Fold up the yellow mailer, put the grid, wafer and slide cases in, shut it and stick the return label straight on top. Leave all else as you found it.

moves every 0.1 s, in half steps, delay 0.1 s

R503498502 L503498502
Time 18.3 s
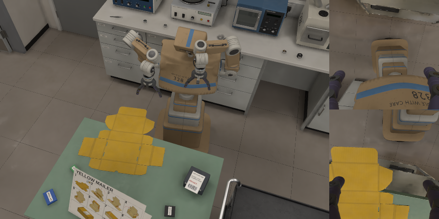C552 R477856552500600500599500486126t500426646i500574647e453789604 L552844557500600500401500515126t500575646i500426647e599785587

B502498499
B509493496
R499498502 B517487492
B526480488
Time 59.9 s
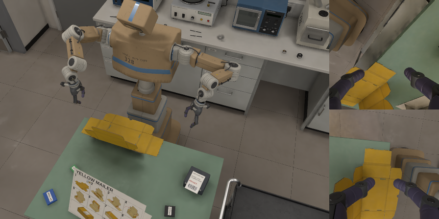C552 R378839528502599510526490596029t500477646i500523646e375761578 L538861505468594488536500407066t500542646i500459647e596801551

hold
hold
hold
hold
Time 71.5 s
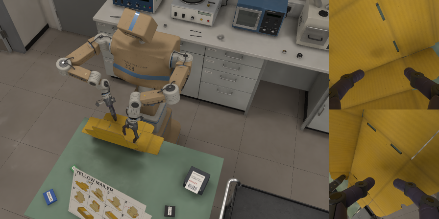C552 R423896537531577445481562576030t500476646i500523647e348829582 L446892496481596480572500431065t500541646i500459647e509811517

R554536575484468513500 L481496514501508498500
R550534572485472512500e510576517 L481496514500506500500
R533522548490482508500 L489496509500504500500
hold
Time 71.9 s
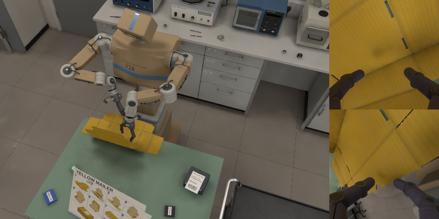C552 R433904552536575444460566563030t500476646i500523647e351842584 L442892498481597482569500428065t500541646i500459647e505811519

hold
R502496501
hold
hold
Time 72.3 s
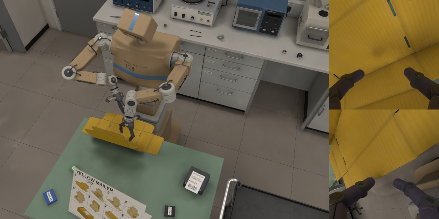C552 R433904553536574444459567562030t500476646i500523647e350843585 L441892498481597482569500427065t500541646i500459647e505811519

R503496502
R506496502 L505498503
hold
hold
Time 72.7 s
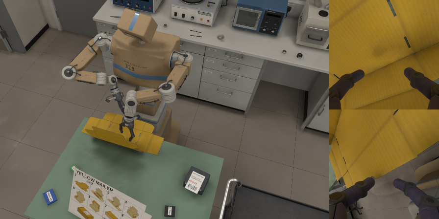C552 R434904553537574444459567562030t500476646i500523647e351843584 L442892499481597482569500427065t500541646i500459647e506811519

R502498501 L502496501
hold
R501502498 L503510502
R502512494 L503534502
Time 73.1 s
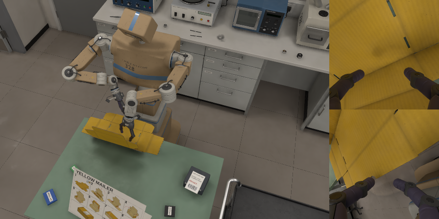C552 R434904553537574444459567562030t500476646i500523647e351843584 L442892498481597482569500427065t500541646i500459647e506812519

R501520491 L504552501
R499522487 L503556502
R496514481 L503544502
R493506471 L503530502
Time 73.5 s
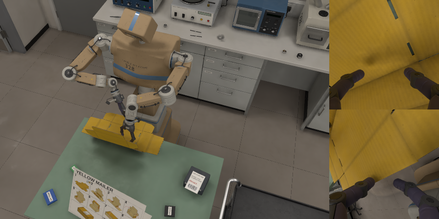C552 R434908551536575444459567562030t500476646i500523647e349847588 L442901498482597482569500427065t500541646i500459647e505817519

R491494470 L503522502
R492484476500502500500 L501518503
R497470483503502502500 L502514504
R499458487506502502500 L503514502
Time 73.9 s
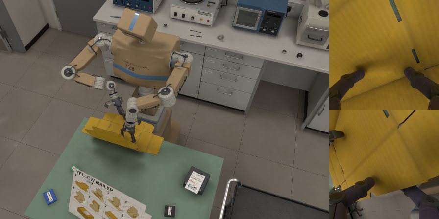C552 R432908545536575444459567563030t500476646i500523647e349843586 L442906498481597482569500427065t500542646i500460646e505821519

R498450484507504504500 Lt500499500
R496450481508506506500 Li500498502
R495450472509506508500i500495499
R490454464509506508500i500493498
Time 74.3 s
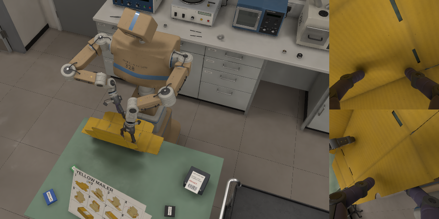C552 R431899542533578447460563567036t500476646i500529648e354830576 L442906498481596482569500428065t500542646i500460645e505821519

R489460459509506508500i500491498 Lt500499500i500498502
R489468456508504506500i500488497
R486476452508504506500i500487497 Lt500499500
R486484449508504506500i500487497 Li500497502
